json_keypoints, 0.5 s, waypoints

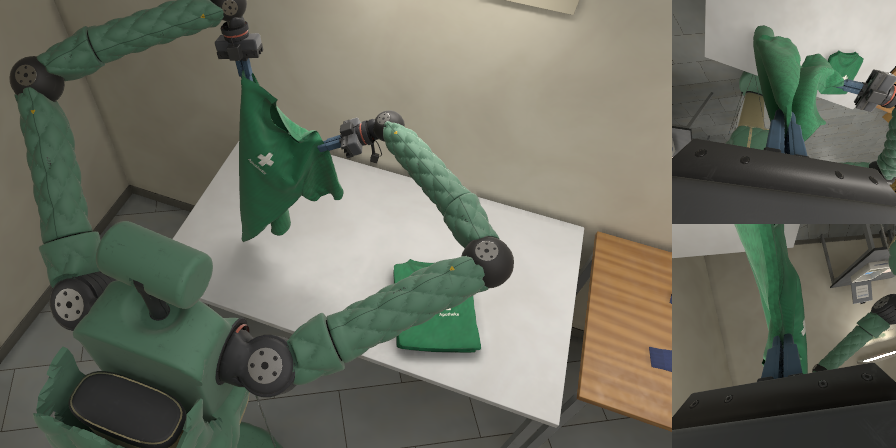R 745 -121 1426, -24 86 -46, -96 -26 3, 3. L 716 86 1626, -16 -21 -96, 18 -97 18, 3. Base. Camera -357 -524 2609, 57 18 -80, 34 -94 2
{"right": {"points": [773.9, -223.2, 1480.6, 755.4, -117.6, 1425.5, 733.7, -123.5, 1426.1]}, "left": {"points": [735.2, 110.8, 1742.0, 718.1, 74.8, 1628.3, 714.1, 96.8, 1624.2]}, "base": [0.0, 0.0, 0.000]}

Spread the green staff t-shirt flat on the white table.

{"right": {"points": [765.3, -223.5, 1536.5, 755.3, -128.5, 1463.2, 735.6, -131.8, 1464.4]}, "left": {"points": [743.1, 147.7, 1729.4, 729.0, 108.6, 1616.4, 718.6, 127.0, 1613.3]}}
